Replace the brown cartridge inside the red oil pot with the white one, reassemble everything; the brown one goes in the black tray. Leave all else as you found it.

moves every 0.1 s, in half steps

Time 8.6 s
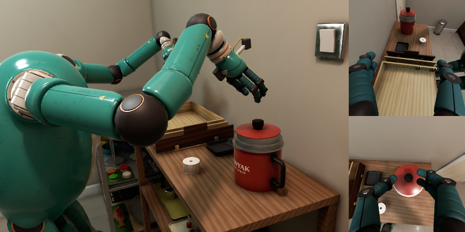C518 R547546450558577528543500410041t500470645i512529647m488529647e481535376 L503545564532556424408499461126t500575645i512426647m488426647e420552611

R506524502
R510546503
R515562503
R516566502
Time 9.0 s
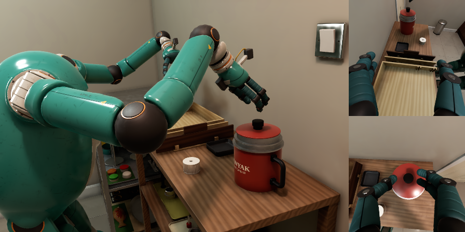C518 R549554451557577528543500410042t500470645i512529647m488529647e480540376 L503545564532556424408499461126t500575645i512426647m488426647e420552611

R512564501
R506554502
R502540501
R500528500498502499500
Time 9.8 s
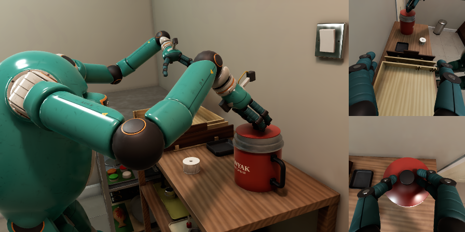C518 R551567451559576527542499409041t500470645i512529647m488528646e478546375 L503545564532556424408499461126t500575645i512426647m488426647e420552611

Rt500504500i500495500m500496500
Rt500505500
Ri500494499m500496500
Rt500505500i500494499m500496500
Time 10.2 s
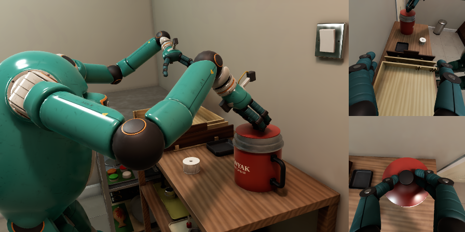C518 R551567451559576527542499409034t500475645i512524646m488527646e479546375 L503545564532556424408499461126t500575645i512426647m488426647e420552611

Rt500505500i500495500
Rt500499500i500496500
Rt500499500i500496500
Ri500495500
Rm500496500
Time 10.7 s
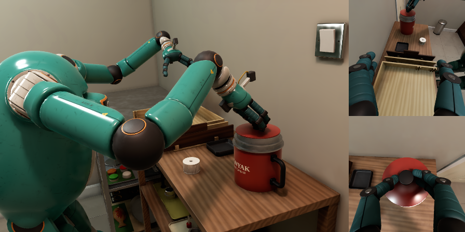C518 R551567451559576527542499409031t500475646i512519647m488526646e479546375 L503545564532556424408499461126t500575645i512426647m488426647e420552611

Rt500504499i500499500m500498500
Rt500510497i500495498m500494499
Rt500516495i500490496m500489498
Rt500516494i500488495m500487496
Rt500516495i500487496m500487497
Ri500486495m500492499
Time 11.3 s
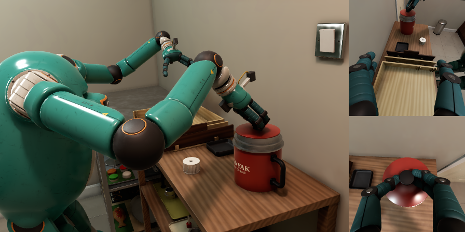C518 R551568451559576527542499409024t500478645i512519646m488520644e479546375 L503545564532556424408499461126t500575645i512426647m488426647e420552611

Rt500515495i500485495m500495500
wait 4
R500504500
R497486500
R494466505502498501500
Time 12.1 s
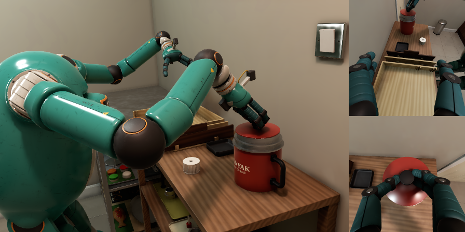C518 R550566451558577527543500410024t500479645i512519647m488520645e479546376 L503545564532556424408499461126t500575645i512426647m488426647e420552611

R473458530501490498500t500512496i500486495m500497500e508478506
R447470555500482500500t500510497i500487496m500499500
R432486569500478500500t500511496i500486495m500498499
R428498574500476500500t500513495i500485494m500496498
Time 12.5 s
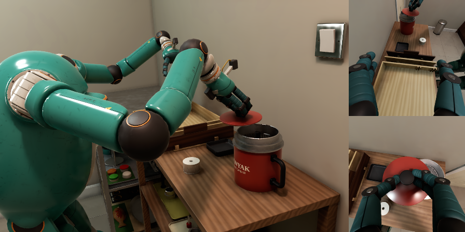C518 R539560463554576535554500416024t500478645i512519647m488521646e481543378 L503545564532556424408499461126t500575645i512426647m488426647e420552611

R429508577500476500500t500515495i500484494m500495499
R430520575500476503500m500495499
R436542567500478503500
R443562560500482500500
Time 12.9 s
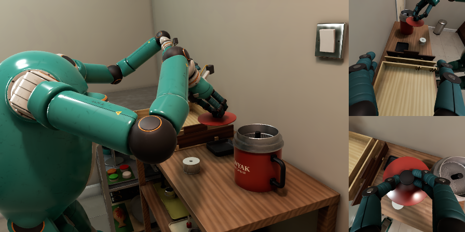C518 R524567478547577543568500426024t500479645i512519647m488520646e484548384 L503545564532556424408499461126t500575645i512426647m488426647e420552611

R450574555500484500500e500544520
R449580552500484500500e497546520
R451580551500484500500
R451582551500484500500
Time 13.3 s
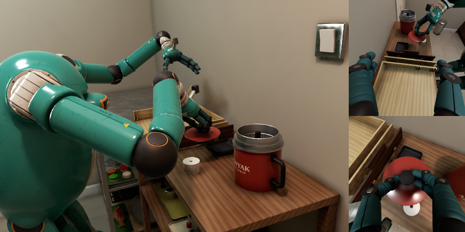C518 R512584490542577548576500435024t500479645i512519647m488520646e484559389 L503545564532556424408499461126t500575645i512426647m488426647e420552611

R453580550500482500500
R457580545500484500500
R469576532500490500500
R483568517500494500500e484534505
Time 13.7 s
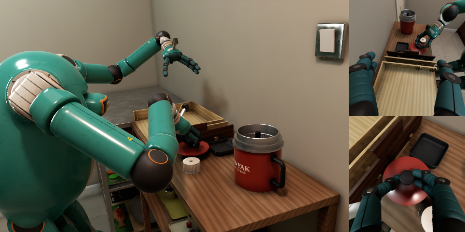C518 R504601499537577552582500442024t500479645i512519647m488520646e481571395 L503545564532556424408499461126t500575645i512426647m488426647e420552611

R492550507e488520499
R497532500
R498516499
hold
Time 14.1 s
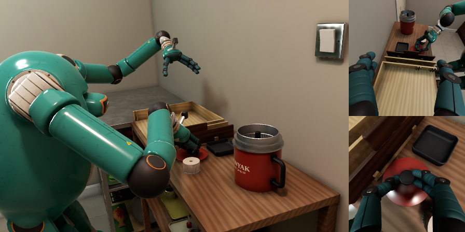C518 R503606499537576553582499443024t500479645i512519647m488520645e479574394 L503545564532556424408499461126t500575645i512426647m488426647e420552611

hold
Ri500483493
Rt500511496i500487495m500497499
R501506498t500504499i500496499m500499500
R501504498t500499500i500501500m500501500
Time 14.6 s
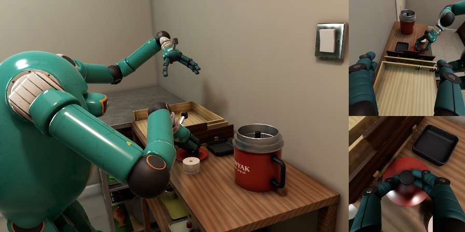C518 R503606499537576553582499443024t500478645i512519647m488520645e479574394 L503545564532556424408499461126t500575645i512426647m488426647e420552611

Rt500498500i500502500m500502500
R501498498t500497500i500503500m500504501
R502472497t500496500i500504500m500505501
R508444493499502502500t500494500i500507500m500508501
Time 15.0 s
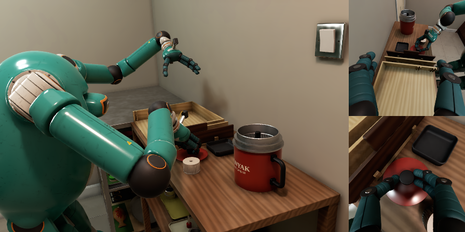C518 R504604499537577553582500443031t500475645i512522647m488523645e479573395 L503545564532556424408499461126t500575645i512426647m488426647e420552611

R526428475499508502500t500496500m500504501
R544426453498516503500e518444476
R555428441496520505500m500501501e514438471
R559430439496520505500
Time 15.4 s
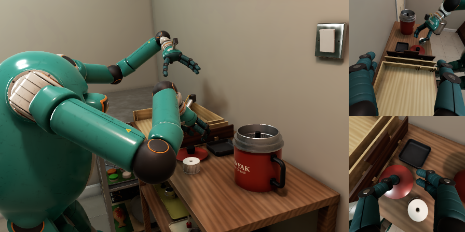C518 R512588490540578547576500435039t500471645i512528647m488528646e483562390 L503545564532556424408499461126t500575645i512426647m488426647e420552611

R559430439496520505500
R559432439496520505500
R561434438495520504500
R562438436495520504500
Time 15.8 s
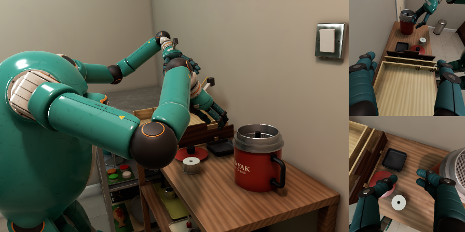C518 R526574477544581539566500425040t500471645i512528647m488528647e484551385 L503545564532556424408499461126t500575645i512426647m488426647e420552611

R564448433496520505500
R569464429496522505500
R573482424496524505500e496472485
R572496426495524506500e497478488
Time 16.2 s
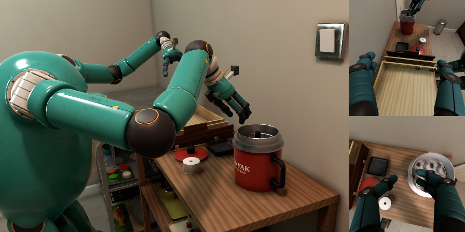C518 R541565461546584529552500415040t500471645i512528647m488528647e484543382 L503545564532556424408499461126t500575645i512426647m488426647e420552611

R559500439496520505500
R542500456498514503500
R522502477
R508502493498502499500
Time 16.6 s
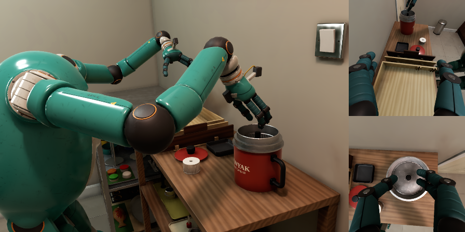C518 R551565451546586523543500410040t500471645i512528647m488528647e483541381 L503545564532556424408499461126t500575645i512426647m488426647e420552611

hold
R499500502
hold
hold
hold
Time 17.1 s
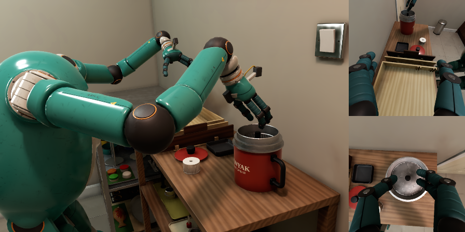C518 R551566451547586522543500410040t500471645i512528647m488528647e483541381 L503545564532556424408499461126t500575645i512426647m488426647e420552611

R499518502t500505500i500494500m500495500
R499536502
R500544500t500505500m500495500
R500536500t500501500i500499500m500499500
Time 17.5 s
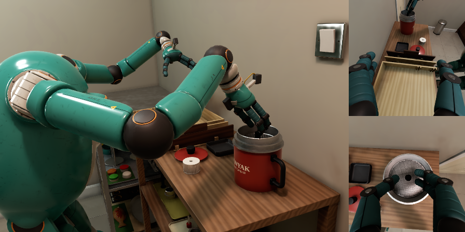C518 R551572451547586522543500410031t500476645i512523647m488524647e483544380 L503545564532556424408499461126t500575645i512426647m488426647e420552611

R500530500t500505499i500496499m500496499
R500522500t500502500i500498500m500497500
R500514500500502500500t500505499i500495499m500496499
Rt500500501i500499500m500499500
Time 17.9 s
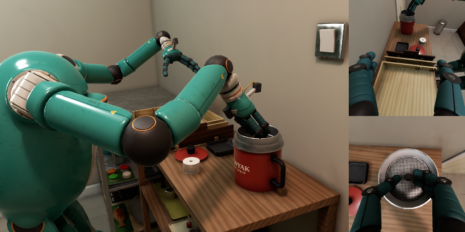C518 R551576451547586522542500409025t500479645i512521647m488521646e482547380 L503545564532556424408499461126t500575645i512426647m488426647e420552611

hold
Rm500500501
Rt500504500i500496500m500497501
Rt500506500m500496501
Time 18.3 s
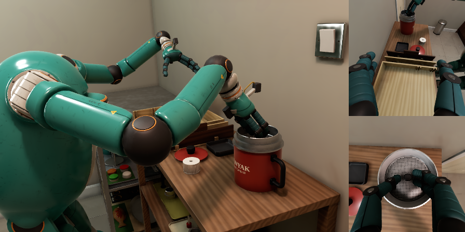C518 R551576452547586522542500409022t500480646i512519647m488519647e482547380 L503545564532556424408499461126t500575645i512426647m488426647e420552611

Ri500495500m500495500
Rt500506500i500495500m500494500
R500502500t500506500i500495500m500494500
Rt500506500i500495500m500495500
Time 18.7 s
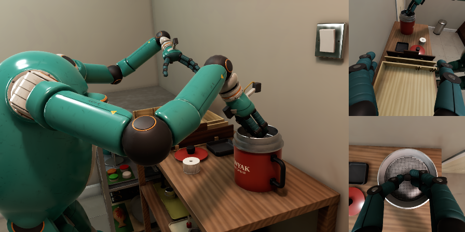C518 R551576452547586522542500409011t500486646i512514647m488514647e482547380 L503545564532556424408499461126t500575645i512426647m488426647e420552611

Rt500500499i500499500m500494500
Rm500494500
Ri500500499m500494500
Rt500506498i500497499m500499499
Rt500510497i500494498m500498498
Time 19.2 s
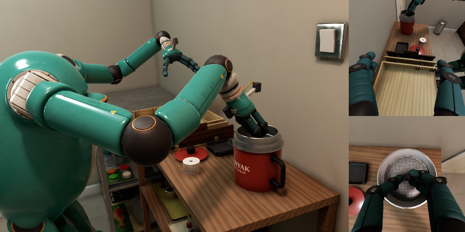C518 R551576451547586521542500409010t500485646i512513647m488510647e482547380 L503545564532556424408499461126t500575645i512426647m488426647e420552611

Rt500513496i500492498m500496497
R500500500m500494497
R501486498t500509497i500492497
R501470498t500507498m500494498
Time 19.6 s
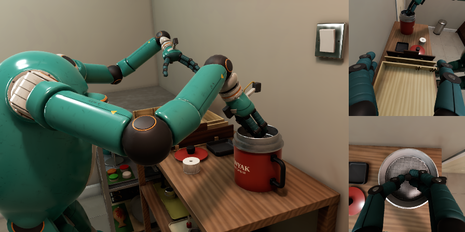C518 R551576451547586521542500409007t500489645i512513647m488512646e482547380 L503545564532556424408499461126t500575645i512426647m488426647e420552611

R497448498t500506498i500493497m500495498
R489440492m500496499
R466460468500504500500t500507497i500493497
R443488443500510500500t500508497i500492497m500495498e455478437
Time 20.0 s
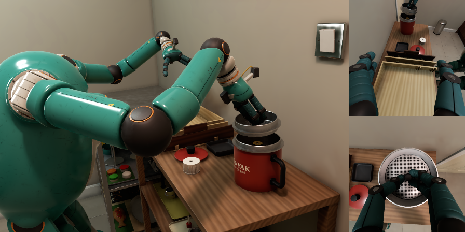C518 R547565448547586521541500409007t500488646i512513647m488511646e481542378 L503545564532556424408499461126t500575645i512426647m488426647e420552611

R432504430502514501500t500509496i500491497
R430508429502514501500
R432518433500512500500
R436528438500512500500
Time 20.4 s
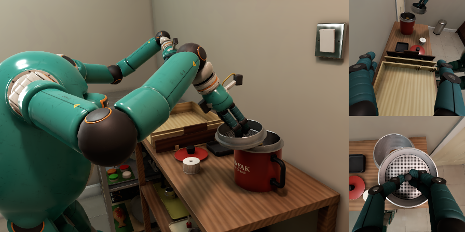C518 R533567433549585517532500405006t500488645i512513647m488511646e466536361 L503545564532556424408499461126t500575645i512426647m488426647e420552611

R451552452499508502500
R468576466499504502500
R481592479
R488598486500502500500t500506498i500493497m500497499
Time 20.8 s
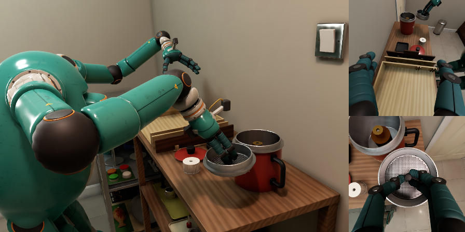C518 R524582425549586514528500404006t500488645i512513647m488511646e455535353 L503545564532556424408499461126t500575645i512426647m488426647e420552611

R490598490e486538495
R492592491500502500500e488538496
R493580492i500492497m500496499
R496564495i500493497m500497499
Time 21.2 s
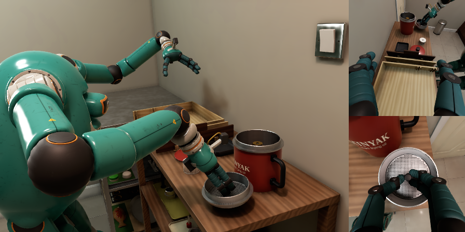C518 R523602423550586514526501403007t500488646i512513647m488511646e452544353 L503545564532556424408499461126t500575645i512426647m488426647e420552611

R498544499
R500528500
R500514500
hold
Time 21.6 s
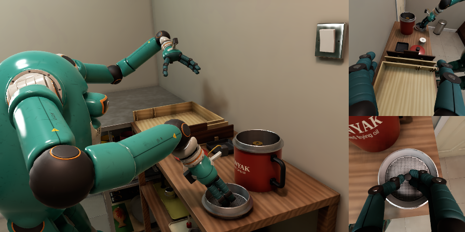C518 R523608423550585514526500403007t500488646i512513647m488511646e452548353 L503545564532556424408499461126t500575645i512426647m488426647e420552611

Rt500507497i500492497m500496499
Rt500508497i500491497m500495499
Rt500506498i500493498m500496499
Rt500502499i500498499m500499499
R500504500t500499500i500501500m500501500
R500502500t500498500i500502500m500502500
R500496500t500496500i500503500m500504501
R499474502t500496500i500504500m500506501
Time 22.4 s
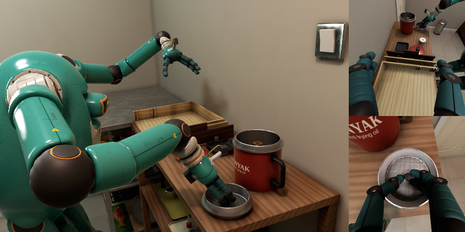C518 R522608423549586514526501403012t500485646i512516647m488513646e452548353 L503545564532556424408499461126t500575645i512426647m488426647e420552611

R502446504t500490499i500510499m500511500
R513422512498504506500t500491500i500507500
R525410526498506513500m500506500
R536408536496508519500t500497500i500501500
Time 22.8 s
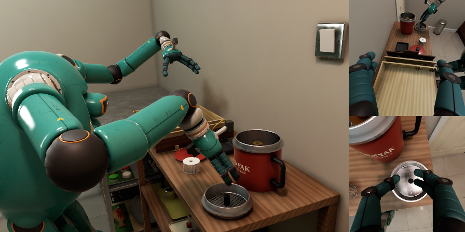C518 R526591426545589511523501403029t500476646i512523647m488522646e458543356 L503545564532556424408499461126t500575645i512426647m488426647e420552611

R540412540496510522500
R541412542496510522500
R542418544496510522500
R551446549497512525500
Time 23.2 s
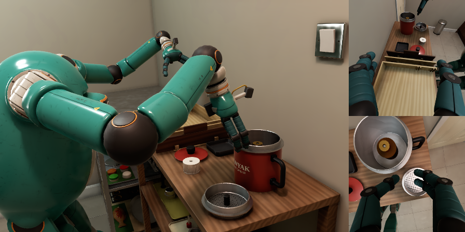C518 R535573435529595505516501401030t500476645i512523647m488523647e476542371 L503545564532556424408499461126t500575645i512426647m488426647e420552611

R557476557496514529500e577474601
R562494561496514532500e570462608
R563496559498514530500e558454610
R552500551498512526500e544464602
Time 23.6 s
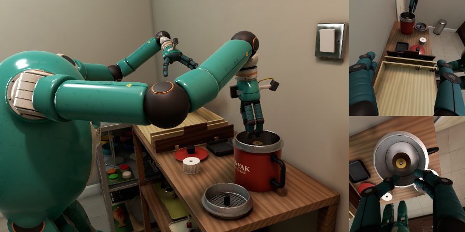C518 R548572448506600501506500400030t500476645i512523647m488523647e491535395 L503545564532556424408499461126t500575645i512426647m488426647e420552611

R540498537499510519500
R523500519
hold
hold
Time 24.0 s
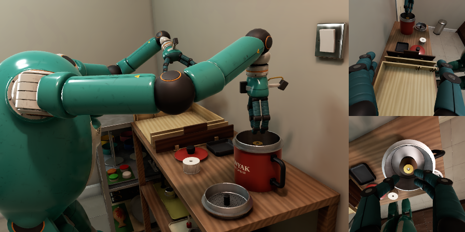C518 R552571452500600500503500400030t500476645i512523647m488523647e495531407 L503545564532556424408499461126t500575645i512426647m488426647e420552611

R501502498500502500500
hold
R500500500
hold
